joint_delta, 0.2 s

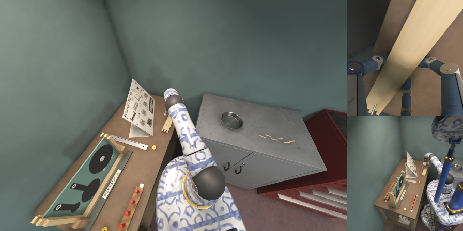R joints -9 74 -18 55 21 54 -68, 670 9 17, 0 0 -100, 52 86 0, 60, tips 0 -45 146, 27 20 145, -28 21 145. Torso joints 575. Base. Camera 14 134 834, 61 -14 -78, -22 -97 0

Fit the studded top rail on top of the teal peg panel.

R498479499513496508500483t500520496i492487497m506488498 B500500500
